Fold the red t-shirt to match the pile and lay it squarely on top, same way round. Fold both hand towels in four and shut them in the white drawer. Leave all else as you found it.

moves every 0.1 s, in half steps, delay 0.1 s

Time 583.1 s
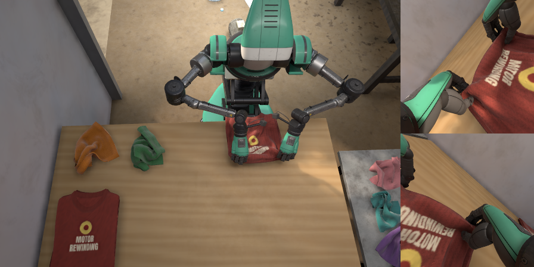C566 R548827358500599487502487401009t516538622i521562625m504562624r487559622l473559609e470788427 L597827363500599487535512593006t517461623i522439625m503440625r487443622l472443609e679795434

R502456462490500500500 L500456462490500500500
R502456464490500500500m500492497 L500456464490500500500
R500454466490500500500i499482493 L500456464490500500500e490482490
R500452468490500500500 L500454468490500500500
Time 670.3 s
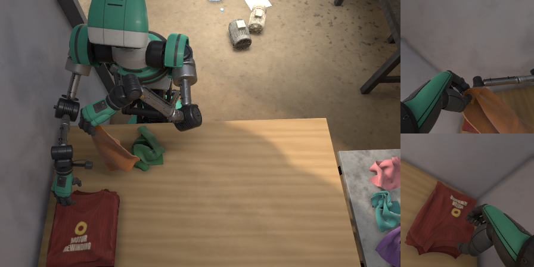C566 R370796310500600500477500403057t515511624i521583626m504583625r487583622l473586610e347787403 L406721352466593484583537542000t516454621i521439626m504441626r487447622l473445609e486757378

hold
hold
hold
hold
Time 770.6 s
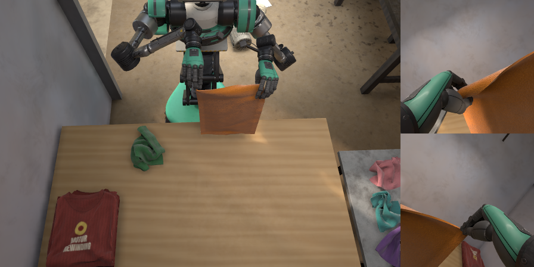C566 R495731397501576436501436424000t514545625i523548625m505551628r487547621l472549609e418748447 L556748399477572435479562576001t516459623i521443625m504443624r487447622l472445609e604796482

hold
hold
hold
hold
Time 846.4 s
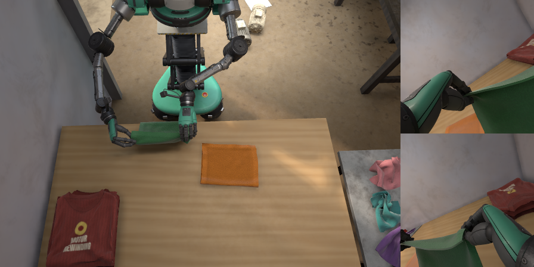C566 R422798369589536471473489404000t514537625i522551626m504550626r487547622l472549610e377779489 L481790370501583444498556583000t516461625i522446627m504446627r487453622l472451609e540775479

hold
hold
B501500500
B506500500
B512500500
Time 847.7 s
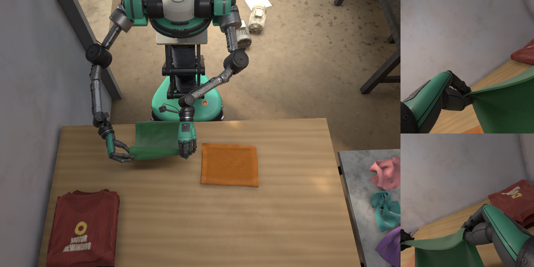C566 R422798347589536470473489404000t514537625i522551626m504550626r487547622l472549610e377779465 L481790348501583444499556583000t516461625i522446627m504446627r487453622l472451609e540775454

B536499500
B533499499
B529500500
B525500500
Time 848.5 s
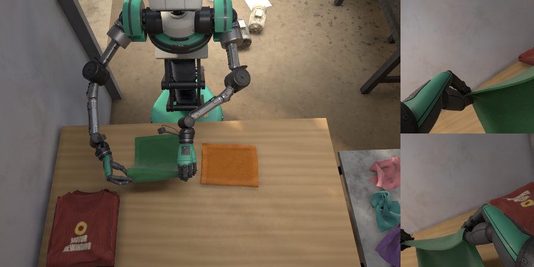C566 R422799325589536471473489404000t514537625i522551626m504550626r487547622l472549610e377779446 L481791326501583444499556583000t516461625i522446627m504446627r487453622l472451609e540775435

hold
hold
hold
hold
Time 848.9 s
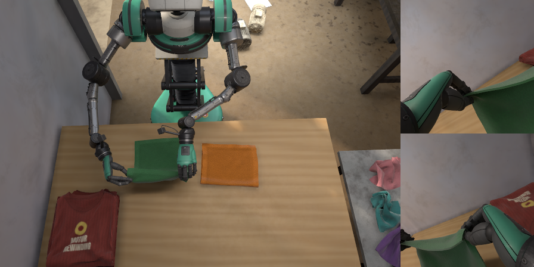C566 R423798326589536470473488404000t514537625i522551626m504550626r487547622l472549610e377779446 L481790327501583444499556583000t516461625i522446627m504446627r487453622l472451609e540775435

hold
hold
hold
hold
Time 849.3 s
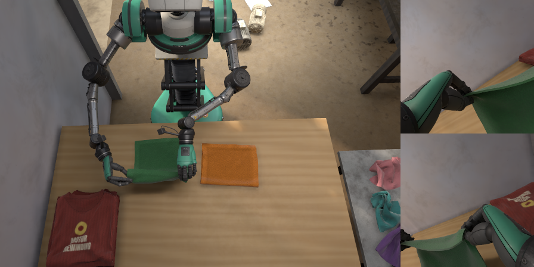C566 R423798325589536471473489404000t514537625i522551626m504550626r487547622l472549610e377779446 L481790326501583444499556583000t516461625i522446627m504446627r487453622l472451609e540775435

hold
R500500502496498502500 L500502504
R500502506492494506500 L500504510498500500500
R500504512486490512500 L500508520496498500500
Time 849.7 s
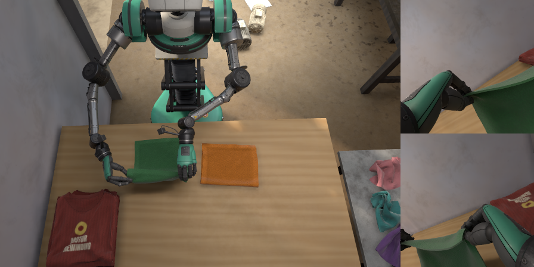C566 R423799326589536471475486404000t514537625i522551626m504550626r487547622l472549610e377780446 L481791327501583444499556583000t516461625i522446627m504446627r487453622l472451609e541775435

R498506518482486514500 L497510528494498500500
R498508522480484514500 L495514534494498500500
R497510524480484514500 L497516536494498500500
R497510526480484516500 L497518538494498500500
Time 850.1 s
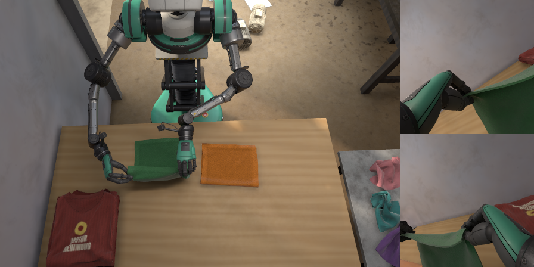C566 R422801330588541475486472405000t514537625i522551626m504550626r487547622l472549610e377783447 L481793333502580441498559580000t516461625i522446627m504446627r487453622l472451609e544780437

R499512530480484516500 L499518540494498500500
R497512532480486516500 L497520542
R497514534480486514500 L497518542496500500500
R497514536480484514500 L497520546496498500500e522516514
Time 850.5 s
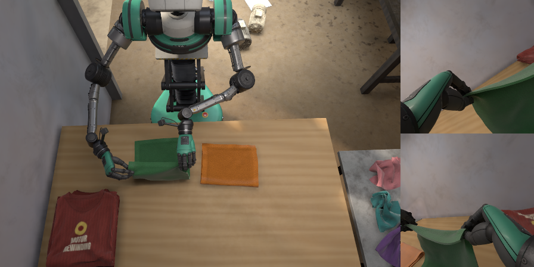C566 R422804336585548478500458409000t514537625i522551626m504550626r487547622l472549610e376787451 L480797341503578438497562578000t516461625i522446627m504446627r487453622l472451609e548784440

R499516538480484514500 L497522550494498500500e520516514
R497516542480484516500 L497524552
R497516544482484516500 L495526552496500500500
R497518544482484514500 L497526552496500500500
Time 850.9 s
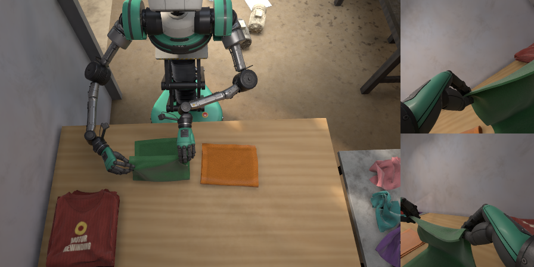C566 R421807344582554480514447416000t514537625i522551626m504550626r487547622l472549610e373790455 L479802351503576435496565576000t516461625i522446627m504446627r487453622l472451609e552788444

R497520544482484514500 L495526552496498500500
R497520542480486514500e483508524 L497526550496498500500
R497522542480486516500 L495528550496498500500
R497522542482484514500 L497530550e510516516
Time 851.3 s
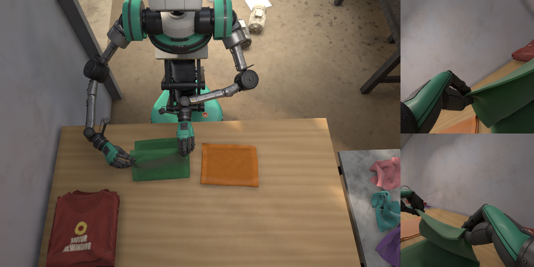C566 R420812354578560481530438428000t514537625i522551626m504549626r487547622l472549610e370792460 L478808362504574433495567574000t516461625i522446627m504446627r487453622l472451609e554793448

R497524542482484514500 L495532550498498500500e508516514
R497524542480484514500 L497532548496498498500
R497526542480484516500 L497534546496496498500
R497524540482484516500 L497534546
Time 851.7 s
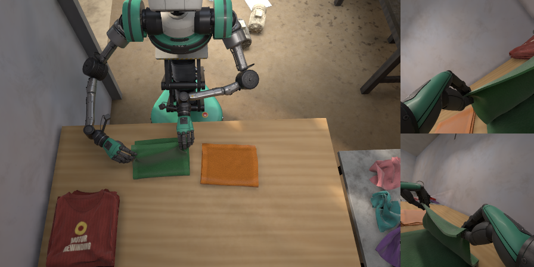C566 R420816361574564481542433439000t515537625i522551626m504549626r487547622l472549610e368794465 L478813371505572431495569572000t516461625i522446627m504446627r487453622l472451609e556797451

R499526538482484516500 L495534544498498500500
R497526536480484514500 L497532540496498500500
R497524532480484514500 L497532536
R497526532482486514500 L497532538498498500500e498514512
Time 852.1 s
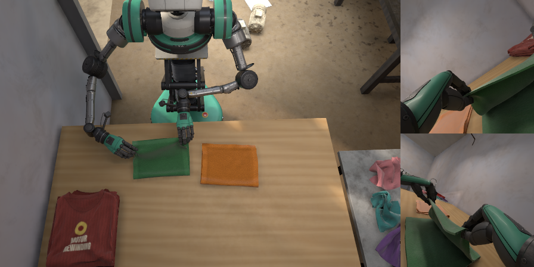C566 R419822368569569479555431453000t515537625i522551626m504549626r487547622l472549610e367795468 L477820379506571430494571571000t516461625i522446627m504446627r487453622l472451609e556801455

R497528534484488514500 L497536540e498514512
R497530536484486514500 L497538540500498500500e496516514
R499530534484486514500 L497540538500496500500e494518516
R499524524486488512500 L497530528
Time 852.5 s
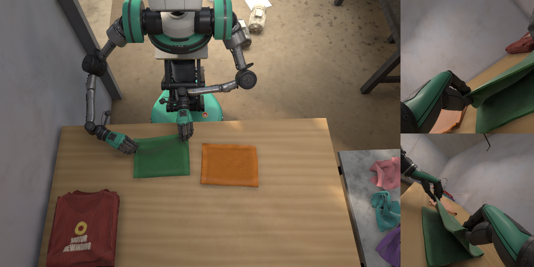C566 R419828375565573477565432467000t515537625i522551626m504549626r487547622l472549610e365796471 L476827387507571429493571570000t516461625i522446627m504446627r487453622l472451609e555804457

R500518516488490508500 L498524518
L500510508
R500502502498498502500
hold
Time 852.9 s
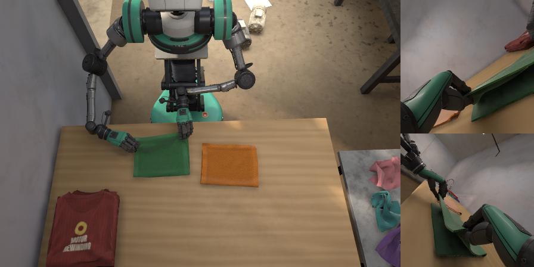C566 R419830377563574476569433474000t515537625i522551626m504549626r487547622l472549610e365797472 L476830389508570429492571570000t516461625i522446627m504446627r487453622l472451609e554805459

hold
R500504500 L500504500502500500500
R498508500500500502500 L500508500
R498516500 L500514500504500500500
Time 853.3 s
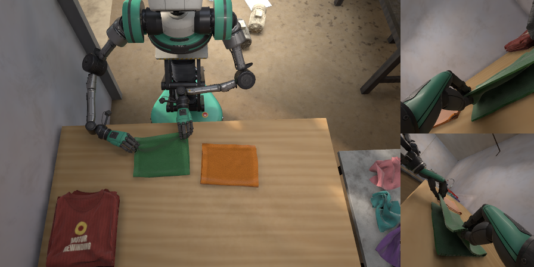C566 R418831377562575476570433474000t515537625i522551626m504549626r487547622l472549610e365797472 L476832389508571430492570571000t516461625i522446627m504446627r487453622l472451609e554806459

R498520500500500502500 L502518498506500500500
R498522500502500504500 L502520498508500502500
R498520500e500498496 L502518498510500502500
R500514500502500504500t501515495i499493497m501498498r500502500l500502500 L502512498508500502500t500487495i499509497m500505497r500497500l500498500
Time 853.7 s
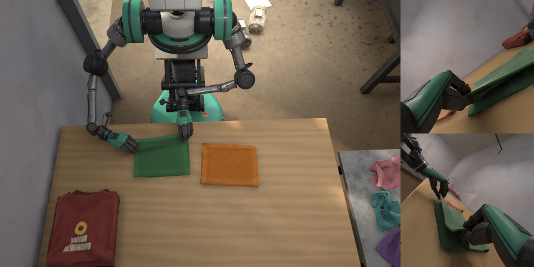C566 R418835377561576477571435473000t515537625i522551626m504549626r487547622l472549610e366797471 L476835389507575434492567574000t516461625i522446627m504446627r487453622l472451609e554806459

R500508500t501509498i499498499m500501499r500504500l499505500 L502506498506500500500t500493498i499505498m500503498r500495500l499495500
R502502500500500502500t500499499i499506500m500509500r501506499l500510500 L500502498504500500500t499504499i499496499m500495499r500489500l499490500
Rt500495499i499511500m500512500r500510500l500514500 Lt499507499i499490500m500492499r500487500l500490500
Rt501494498i500511499m500512499r500507500l501509500 Lt499508499i499489499m500492499l500493500
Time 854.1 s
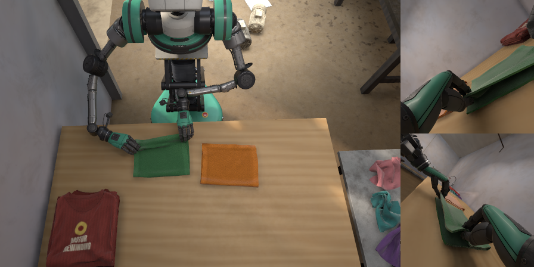C566 R418836377560577477572436473006t515536625i521556627m504557625r488554621l472560610e366797471 L476836389507577436492564576007t515464624i521442626m504442626r487443622l472442609e554806459

Ri500513498m500509499r500508501 Lt500505500i500495499m500496500l501494500
Rt500499500i500508497r500505500 Lt500501500i500501499
Rt500497501i500505499m500503501r500506500l500504500 Lt500502500i500499500m500498500r500497500l501495500
Rt500497501i500500501r500505500l500505500 Lt500503500i500497500m500497500r500496500l500495500
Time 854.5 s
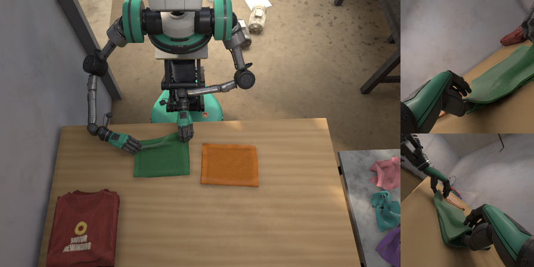C566 R418836377560577477572436473021t515531624i521567624m504566625r488563621l473565610e366797471 L476836389507577436492564576017t515469624i521437625m504437626r487437622l473435609e554806459

Rt500497500m500500501 L500498500i500497500
Ri500498501
R502498500t500497500i500501500m500502500r500503500l500503500 Lt500503500i500498500m500498500r500498500l500498500
Rt500496500i500503500m500503500r500504500l500504500 Lt500505500i500496500m500496500r500496500l500496500
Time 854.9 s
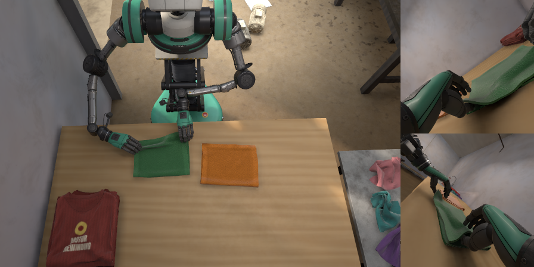C566 R418836377560577477572436473025t515527624i521567625m504567626r488568622l473570610e366797471 L476836388507577436492564576024t515473624i521433625m504434626r487433622l472431609e554806459

Rm500503500
hold
Rt500498500i500502500m500502500r500502500l500501500 Li500498500m500498500r500498500l500499500
R492498502 L502498506i500499500l500499500
R484498504l500501500 L504498514t500501500i500499500l500499500
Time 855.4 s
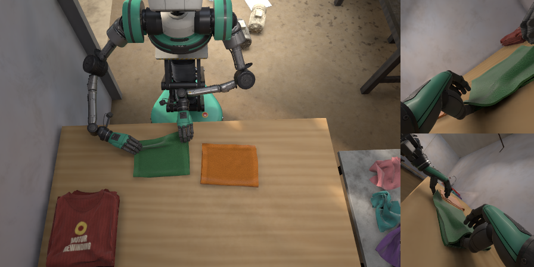C566 R418836377560577477572436473032t515524624i521570625m504571626r488571622l473573610e366797471 L476836389507577436492564576031t515476624i521430625m504430626r487429622l472427609e554806459

R478498506 L506498520
R478498506t500499500i500501500m500501500r500501500l500502500 L506498520t500502500i500499500m500499500r500499500l500499500
R478494506 L504494520l500499500
R478490506t500498500i500501500m500501500r500501500 L506490518i500499500m500498500r500499500l500498500
